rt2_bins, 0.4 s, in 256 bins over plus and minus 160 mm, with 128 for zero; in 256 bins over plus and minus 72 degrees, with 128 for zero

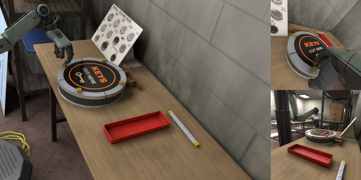R 521 -46 123, 0 1 -100, 33 -94 -1, 50, tips 20 17 149, 30 86 150, 8 87 150, -13 48 80. Base. Camera -54 -1223 908, 57 57 -59, 78 -61 16

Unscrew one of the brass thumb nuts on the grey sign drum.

0 125 116 129 128 128 120 194 128 140 126 128 120 126 128 121 126 128 128 126 128 128 128
